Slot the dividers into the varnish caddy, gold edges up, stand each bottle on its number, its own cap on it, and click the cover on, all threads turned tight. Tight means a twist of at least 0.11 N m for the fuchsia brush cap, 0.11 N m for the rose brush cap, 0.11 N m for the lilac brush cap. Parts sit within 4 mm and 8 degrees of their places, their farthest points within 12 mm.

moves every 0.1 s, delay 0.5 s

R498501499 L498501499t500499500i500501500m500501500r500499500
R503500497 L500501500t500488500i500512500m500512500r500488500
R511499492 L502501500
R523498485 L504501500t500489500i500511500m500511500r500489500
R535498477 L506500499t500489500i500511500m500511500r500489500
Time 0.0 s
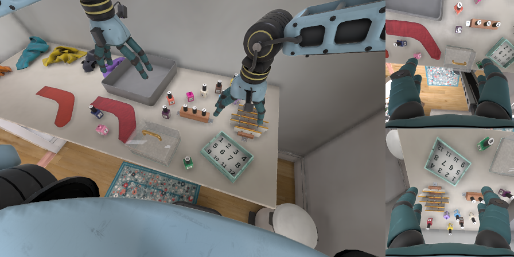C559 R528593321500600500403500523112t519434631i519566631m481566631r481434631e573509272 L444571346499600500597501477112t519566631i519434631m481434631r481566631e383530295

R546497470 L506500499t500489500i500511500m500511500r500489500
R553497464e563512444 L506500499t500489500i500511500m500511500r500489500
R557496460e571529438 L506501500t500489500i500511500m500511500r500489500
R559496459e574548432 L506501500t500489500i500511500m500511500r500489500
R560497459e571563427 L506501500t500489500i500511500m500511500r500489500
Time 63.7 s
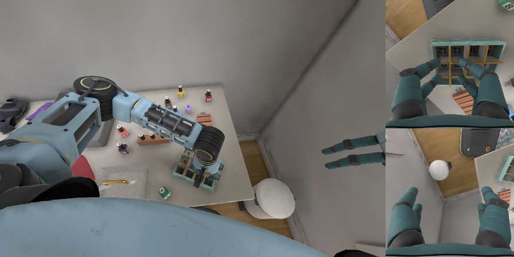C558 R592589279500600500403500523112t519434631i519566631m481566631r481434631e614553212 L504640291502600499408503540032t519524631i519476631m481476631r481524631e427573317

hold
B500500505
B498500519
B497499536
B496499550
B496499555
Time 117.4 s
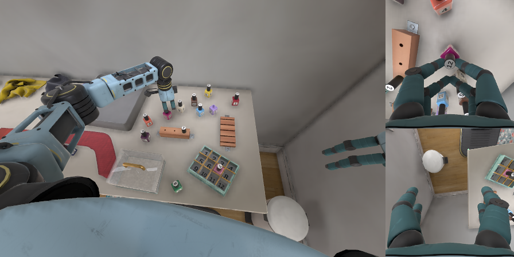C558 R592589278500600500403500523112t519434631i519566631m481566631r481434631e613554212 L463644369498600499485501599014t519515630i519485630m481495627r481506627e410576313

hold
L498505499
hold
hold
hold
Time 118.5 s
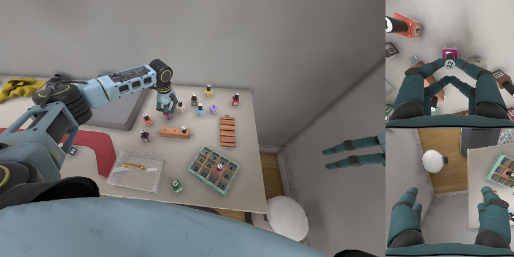C558 R592589278500600500403500523112t519434631i519566631m481566631r481434631e614554212 L462644366497600500553501585014t519515630i519485630m481495627r481506627e407575312

L535460450499470500500
L541473442499469500500
L545483437499468500500
L546490434499468500500
L547493432499468500500
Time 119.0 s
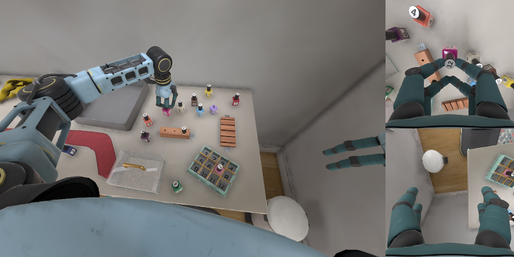C558 R592589278500600500403500523112t519434631i519566631m481566631r481434631e614554211 L466629361498600500537501593014t519515630i519485630m481495627r481506627e404570312

L547494432499468500500
L547494432499468500500
L547494432499468499500e563509510
L547494431499468499500e567498511
L547495432499468499500e573495508
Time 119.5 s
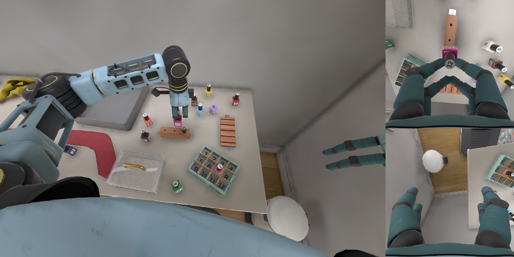C558 R592589278500600500403500523112t519434631i519566631m481566631r481434631e614554211 L483619339498600500495500600014t519515630i519485630m481495627r481506627e406570313

L547496432499468500500e577488506
L546499433499469500500e581493499
L542505439499471500500e577499492
L536512446499474499500
L525517461499480499500
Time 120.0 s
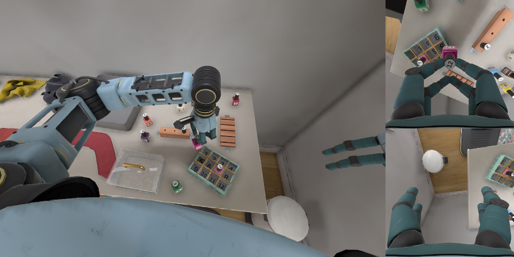C558 R592589278500600500403500523112t519434631i519566631m481566631r481434631e614554211 L502616312499600499453500588014t519515630i519485630m481495627r481506627e420574316

L514519476499485499500
L506515488
L501509495t500482492i501527486
hold
hold
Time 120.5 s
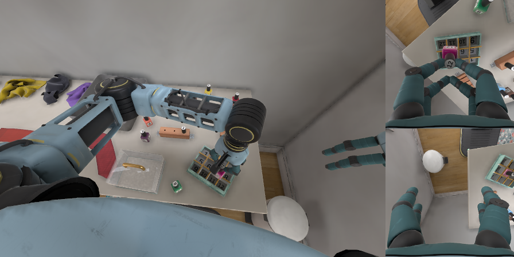C558 R592589278500600500403500523112t519434631i519566631m481566631r481434631e613554212 L520617289499600498423500563014t519515630i519485630m481495627r481506627e441573317

hold
hold
hold
hold
hold
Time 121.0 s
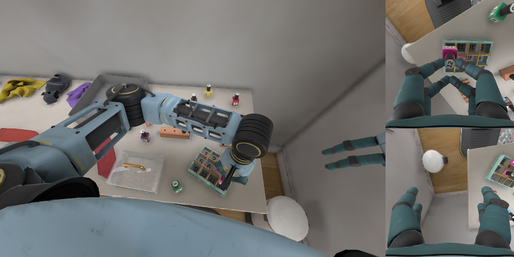C558 R592589278500600500403500523112t519434631i519566631m481566631r481434631e613554212 L523622284500600497417501555014t519515630i519485630m481495627r481506627e447576315

L497500501
hold
hold
L498501500
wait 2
L498512500501500500500
L498523500503500500500
L498530500
L498531500
L498530500
L497528500
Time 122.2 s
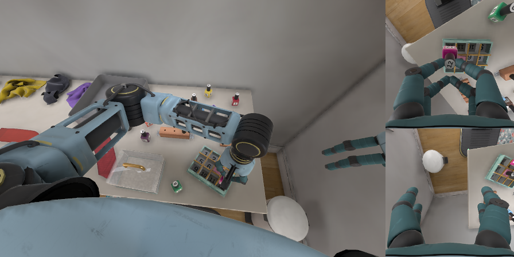C558 R592589278500600500403500523112t519434631i519566631m481566631r481434631e613554212 L523622284500600497417501555014t519515630i519485630m481495627r481506627e446576315

L497525500
L497522500
L498516500
hold
hold
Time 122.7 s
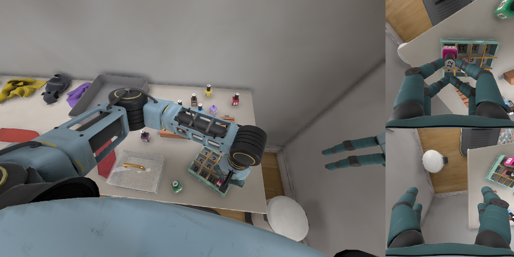C558 R592589278500600500403500523112t519434631i519566631m481566631r481434631e613554212 L523632284499600500417500555014t519515630i519485630m481495627r481506627e446579313

hold
hold
L498507499t500479490i501531483m500521487r500479487
L498512499t500474486i501537476m500527481r500473481
L498514499t500474485i501538474m500528479r500472479
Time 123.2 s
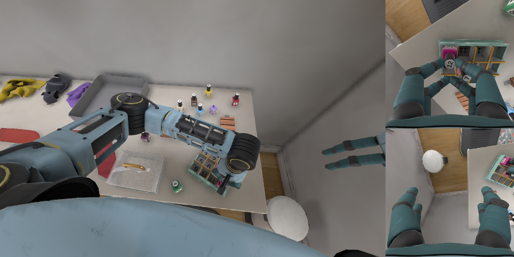C558 R592589278500600500403500523112t519434631i519566631m481566631r481434631e613554212 L523639285499600500417500555014t519515630i519485630m481495627r481506627e446582312

L498513499500501500500t500473485i501539473m500528479r500471479
L499509498500510500500i501540473
L501506497500522500500
L502506496500536499500
L503506494500547499500
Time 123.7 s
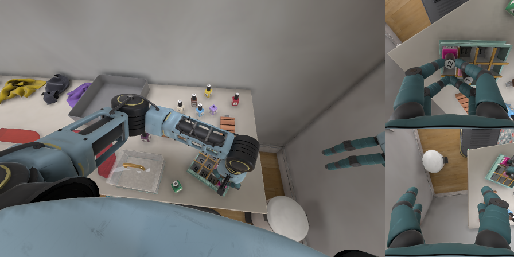C558 R592589278500600500403500523112t519434631i519566631m481566631r481434631e613554212 L523641284499600500417500555013t519515630i519485630m481496627r481505627e446582312

L503506492501554499500
L502506491501557499500
L500506490501558499500
L499506490500558500500e527487496
L497506491500556500500
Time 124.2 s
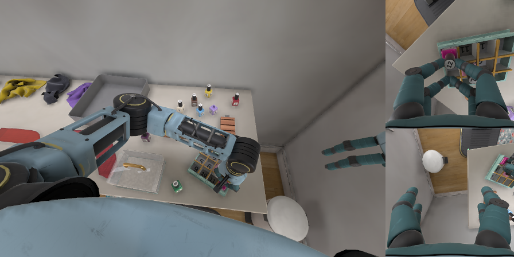C558 R592589278500600500403500523112t519434631i519566631m481566631r481434631e614554212 L524643284499600499433500574013t519514630i519485630m481495627r481505627e448582312

L496506492500551500500
L495506493500544499500i501539474
L495506494500536499500
L496506496500525499500t498474486i501539473
Li501539473
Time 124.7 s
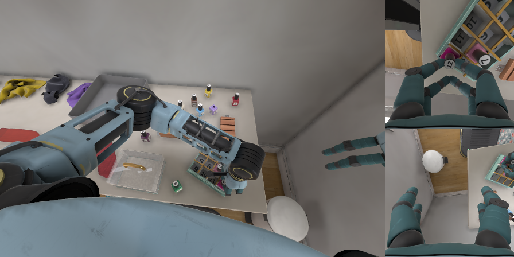C558 R592589278500600500403500523112t519434631i519566631m481566631r481434631e614554212 L525643280499600500504500600013t519514630i519485630m481495627r481505627e451577313

Li502539473
Li502540473
Li502540473
Li502540473
Li502540473
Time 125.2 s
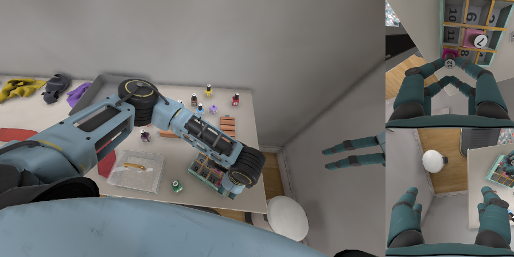C558 R592589278500600500403500523112t519434631i519566631m481566631r481434631e614554212 L524643278499600501552500586013t521514630i519485630m481495627r481505627e453573314

Li503540473
Li503540473
Li503540473
Li503540473
Li503540473
L498506499499501499500i504540473
L498506500499495499500i504540473
L499506501499488499500i504540473
L499506502500483500500i504540473
L499505502500481500500t497474486i504540473
L499504502500483499500i504540473
L499502502499485499500i505540473
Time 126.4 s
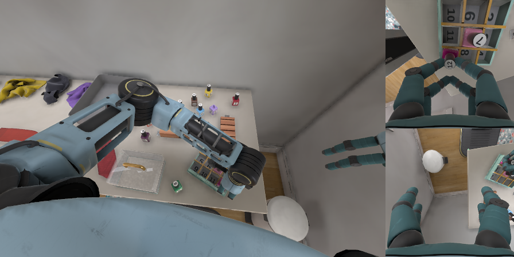C558 R592589278500600500403500523112t519434631i519566631m481566631r481434631e614554212 L524643278499600501553500584013t521514630i519485630m481495627r481505627e454573314

L499501502499482499500i505540473
L499502503500479499500i505540473
L499502502500483499500i505540473
Li505540473
L498502500500495500500i505540472
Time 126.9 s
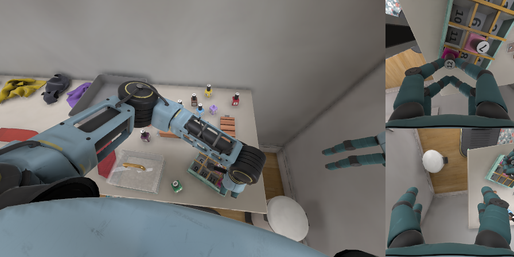C558 R592589278500600500403500523112t519434631i519566631m481566631r481434631e614554212 L525643279499600501533500594013t519514630i519485630m481495627r481505627e453574314

Li505540472
Li505540472
Li505540472
Li505540472
Li504540472
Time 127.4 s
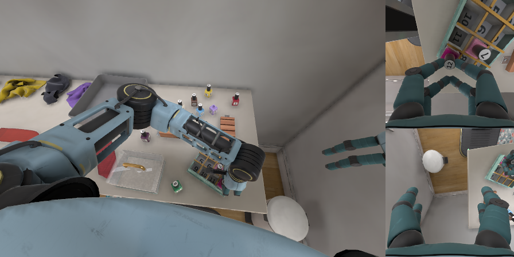C558 R592589278500600500403500523112t519434631i519566631m481566631r481434631e614554212 L525643280499600500513500599013t518514630i519485630m481495627r481505627e452576313

Li504540472
Li504540472
Li504540472
Li504540472
Lt500480490i502532481m500522485r500478485
Lt500493498i501512496m500508496r500492496
L498503500t500501500i500499500m500499500r500501500
Lt500503500i500497500m500497500r500503500
Lt500505500i500495500m500495500r500505500
Lt500512500i500489500m500485502r500515502
Lt501512501m500484503r500516503
Lt501506501i500494500m500485503r500514503
Lr500509502
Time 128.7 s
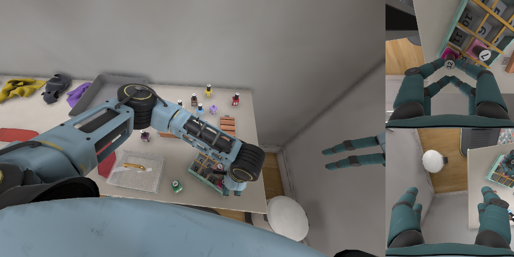C558 R592589278500600500403500523112t519434631i519566631m481566631r481434631e613554212 L525643280499600500511500599016t518516630i519483631m481494628r481507627e452576313

Lm500495501
hold
Lm500498500
L498500500r500501500
L498493500
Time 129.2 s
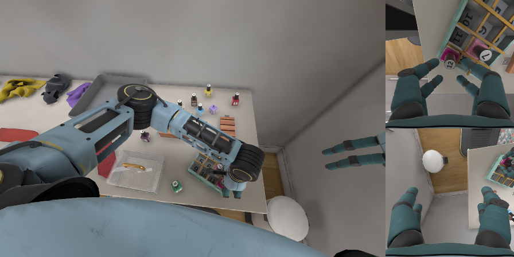C558 R592589278500600500403500523112t519434631i519566631m481566631r481434631e613554212 L525643280499600500511500599038t518528631i519473631m481477630r481523630e452576313

L498483500
L498472500
L498464500
L497466500
L497473500
L498484500
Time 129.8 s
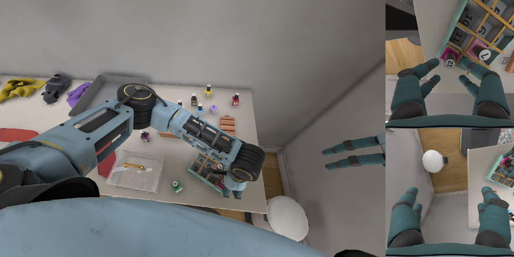C558 R592589278500600500403500523112t519434631i519566631m481566631r481434631e613554212 L525642280499600500511500599037t519527631i519473631m481473631r481526631e452576313

hold
L498498500
hold
hold
B500500499
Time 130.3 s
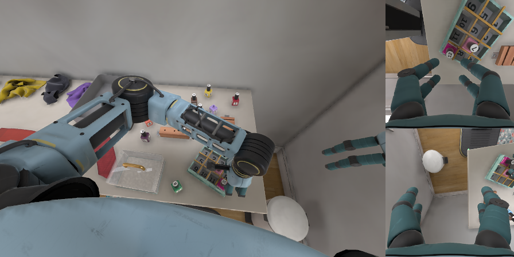C558 R592589278500600500403500523112t519434631i519566631m481566631r481434631e613554212 L525629280499600500511500599037t519527631i519473631m481473631r481527631e451571315

B505502489
B512504472
B519506455
B523507446
B523508446
B519507455
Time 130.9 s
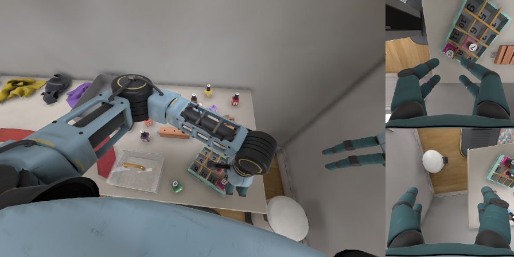C558 R592589278500600500403500523112t519434631i519566631m481566631r481434631e613554212 L525628280499600500511500599037t519527631i519473631m481473631r481527631e451570315

B512504471
hold
hold
hold
hold
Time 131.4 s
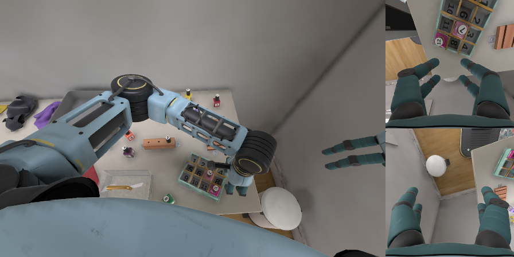C559 R592589278500600500403500523112t519434631i519566631m481566631r481434631e614553212 L525628280499600500511500599037t519527631i519473631m481473631r481527631e450570313

hold
hold
hold
hold
R497500498 L489500504500495500500
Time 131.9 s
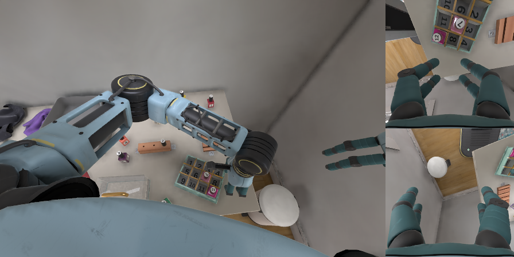C558 R592589278500600500403500523112t519434631i519566631m481566631r481434631e613554212 L525628280499600500511500599037t519527631i519473631m481473631r481527631e451570316

L479500513500489500500
L465501524500481500500
R497500501 L453502534500474500500
L442503542500468500500
L435503547500464500500
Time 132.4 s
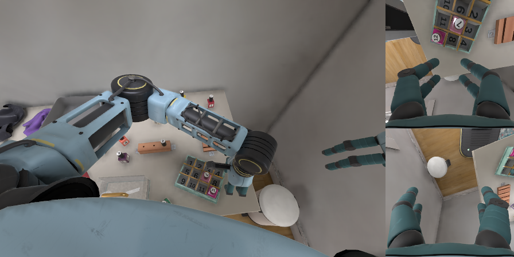C558 R592589278500600500403500523112t519434631i519566631m481566631r481434631e613554212 L525628280499600500511500599037t519527631i519473631m481473631r481527631e451570315

L431502550500461500500
L429502552500460500500
L429502553500460501500
L428503553500459501500
L429506553500459501500
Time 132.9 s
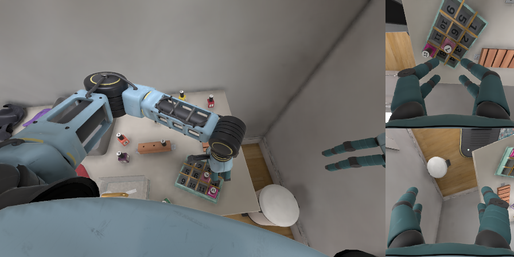C558 R592589278500600500403500523112t519434631i519566631m481566631r481434631e613554211 L509628291500600500481500598037t519527631i519473631m481473631r481527631e435571318

L430509551501460501500e461490481
L438517545501463501500e472493484
L449524537501468501500
L466528524500477500500
L480527513500486500500
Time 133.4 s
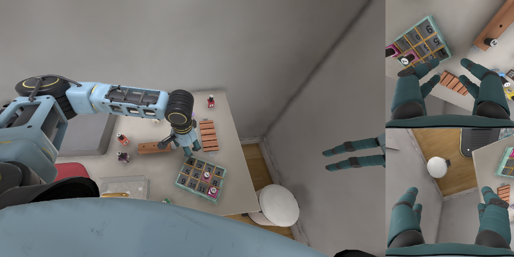C558 R592589278500600500403500523112t519434631i519566631m481566631r481434631e614554211 L483628311500600499432501574037t519527631i519473631m481473631r481527631e404569313

L491519505500493500500
L496511501
L498505500501499500500
hold
hold
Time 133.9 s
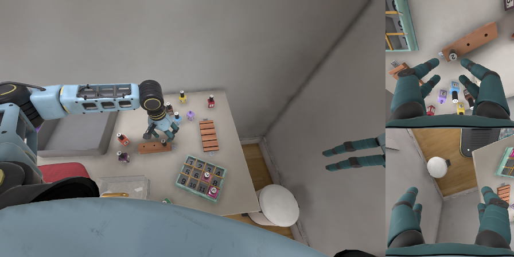C558 R592589278500600500403500523112t519434631i519566631m481566631r481434631e614554211 L463636327500600500407500537037t519527631i519473631m481473631r481527631e387566303

hold
hold
hold
hold
L499501499
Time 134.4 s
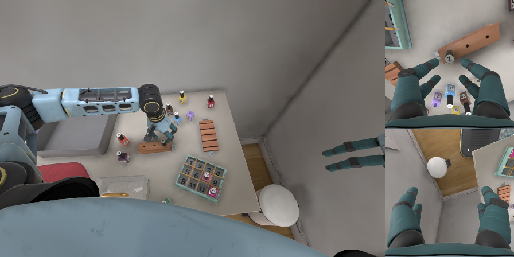C558 R592590278500600500403500523112t519434631i519566631m481566631r481434631e614554211 L461639328500600500406500533037t519527631i519473631m481473631r481527631e387567302

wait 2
L499512500t500488500i500511500m500511500r500489500
L499520500t500497499i500504499m500504499r500496499
L499521500t500494498i500509498m500509498r500490498
L499515500t500495500i500504500m500504500r500495500
Lt500497501i500503501m500503501r500497501
Lt500498501i500502501m500502501r500498501
L498503500i500499500m500499500r500501500
L498502500t500496499i500505499m500505499r500495499
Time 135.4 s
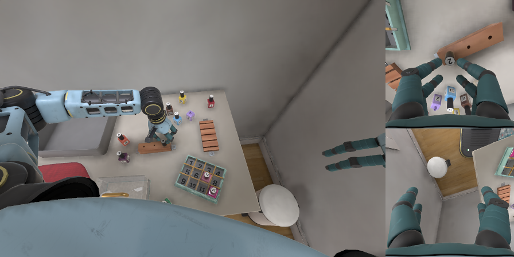C558 R592590278500600500403500523112t519434631i519566631m481566631r481434631e614554211 L461643328500600500406500533026t519521631i519479630m481479631r481521631e387568302

Lt500492498i500510497m500510497r500490497
Lt500491497i500513496m500513496r500487496
L498500500m500509496
L499497500t500491497i500513495m500507497r500493497
L499488500i500513496m500503499r500497499
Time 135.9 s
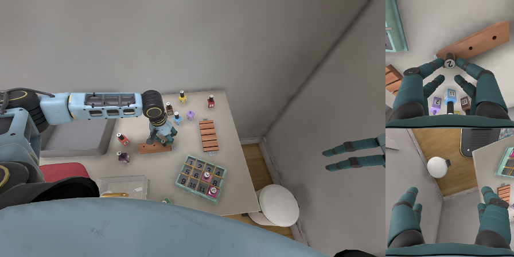C558 R592590278500600500403500523112t519434631i519566631m481566631r481434631e614554211 L462645328500600500406500533020t519518631i519482631m481482631r481517631e388570302

L499478499500499500500t500492498i500512496
L499468500500493500500t500493498m500502500r500498499
L499462501500485500500t500494498i500511497m500501500r500499500
L502465505499471500500t500495498i500509497m500499500r500501500
L505471509499459500500t500496499i500507498m500497501r500503501
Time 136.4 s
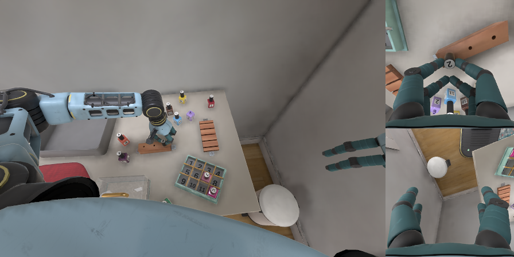C558 R592590278500600500403500523112t519434631i519566631m481566631r481434631e614554211 L461645328500600500406500533015t519515631i519484630m481493627r481506628e388570302

L509478513499451500500t500497499i500505498m500496501r500504501e524498520
L512484516500447500500m500496502e527498522
L513488518500446500500t500497499r500503501e530501522
L514490519500446500500t500496499i500507498m500501500r500499500e532503522
L515492520500445499500t500495498i500509497m500503499r500497499e533504521
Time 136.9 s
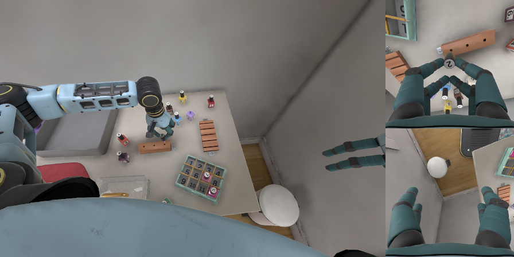C558 R592590278500600500403500523112t519434631i519566631m481566631r481434631e614554211 L462632329500600500401500514016t519515631i519483631m481492628r481507628e386566302

L515494520500445500500
L516495520500445500500t500494498
L516495521501445500500t500495499
L516496521501445500500i500508498r500500501
L516497521501445499500m500499500r500501501
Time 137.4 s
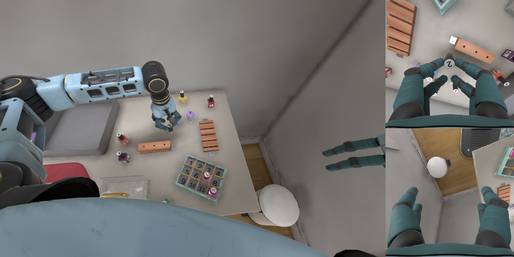C558 R592589278500600500403500523112t519434631i519566631m481566631r481434631e614554211 L467625335499600500417499445016t519516631i519483631m481489630r481510629e391565306

L516498520500445499500t500496499i500506498m500498501r500502501
L516499521501445499500t500497499i500505498m500497501r500503501e537501515
L516499521501445500500t500498499i500504499m500496501r500504501
L516500521501445500500
L516501521500446500500i500503499m500497501r500503501
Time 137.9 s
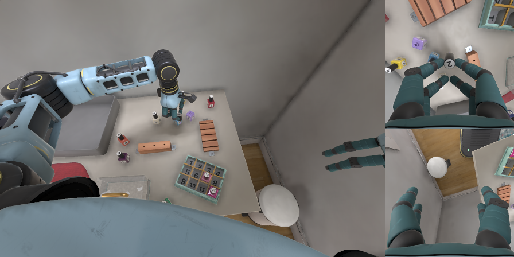C558 R592589278500600500403500523112t519434631i519566631m481566631r481434631e613554211 L474623344499600500478500403016t519515631i519483631m481491629r481508628e400567311

L515503520500446500500t500497499i500506498m500500501r500501500
L515506520500445500500t500495499i500509497m500504499r500496499
L514510518501446500500t500494498i500511496m500506498r500494498
L511514514501450500500i500510497r500495498e536504505
L508517510501456500500t500495499i500508498m500501500r500499500e531504503
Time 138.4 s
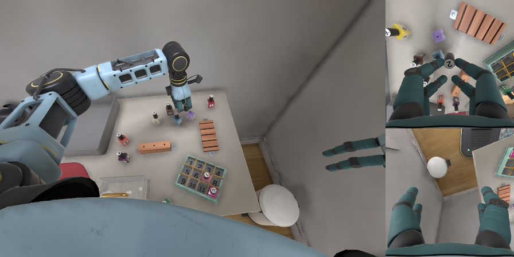C558 R592589278500600500403500523112t519434631i519566631m481566631r481434631e613554211 L481622353500600500551500414017t519516631i519483631m481487630r481511630e409568315

L504518506501468500500t500497499i500506498m500498501r500502501
L501518502501480500500i500505498m500496501r500504501
L499513500t500498499i500504499m500496501r500504501
Lm500496501
L498504499i500503499r500502501
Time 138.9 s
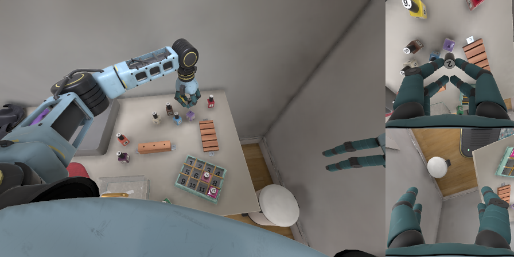C558 R592589278500600500403500523112t519434631i519566631m481566631r481434631e613554211 L487625360500600499595500470016t519515631i519483631m481492629r481507628e419571317

Lt500496499i500506498m500501500r500499500
Lt500495499i500509497m500504499r500497499
L498501499500500499500r500496498
Li500508498r500497499
Lt500496499i500506498m500499500r500501500
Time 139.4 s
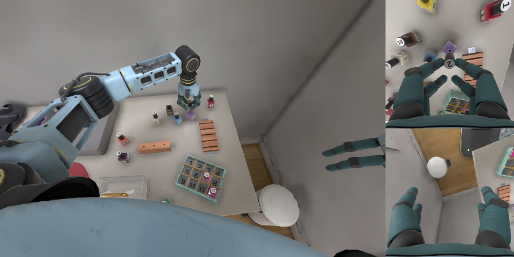C558 R592589278500600500403500523112t519434631i519566631m481566631r481434631e613554211 L488630361499600500600501492017t519516631i519483631m481487630r481511630e422573317

Lt500497499i500505498r500502501
Li500504499m500497501r500503502
Lt500498499m500497501r500503501
Li500503499m500497501r500503501
Lt500497499i500506498m500500499r500500499
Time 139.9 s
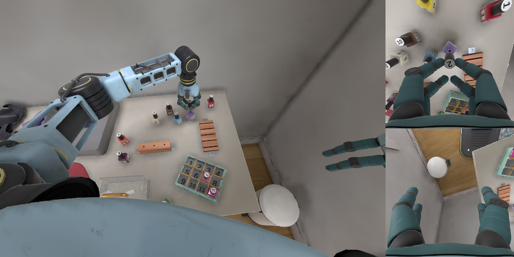C558 R592589278500600500403500523112t519434631i519566631m481566631r481434631e613554211 L488630361500600500600500492016t519516631i519483631m481490629r481509629e421573316

L499505500t500491497i500515495m500509496r500491496
L499510500t500484494i500524489m500519491r500481491
L499517500t500480491i500529485m500523488r500477488
L499522499m500518490r500482490
L498524499i500529484m500518490r500482490
L498524499
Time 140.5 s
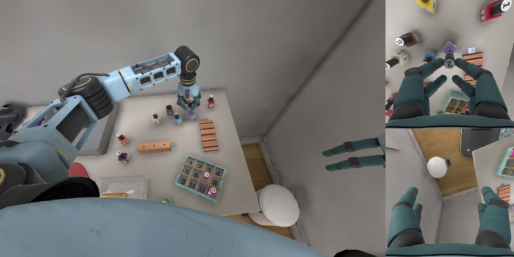C558 R592589278500600500403500523112t519434631i519566631m481566631r481434631e613554211 L488630361500600500600500492017t519516631i519483631m481487630r481512630e421573316

L498520499
L498517499
L499515498
L498513499500502500500
L496509499500512500500
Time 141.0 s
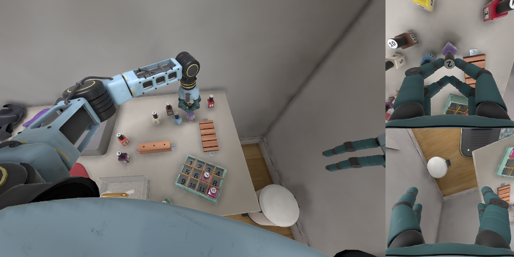C558 R592589278500600500403500523112t519434631i519566631m481566631r481434631e613554211 L488636361500600500600500492014t519514631i519484631m481494627r481505627e422576316

L494505500500525500500
L492505501500540500500e511494504
L490505503499552500500e511492504
L490505504499560500500e511492504
L490505506499564500500e513493504
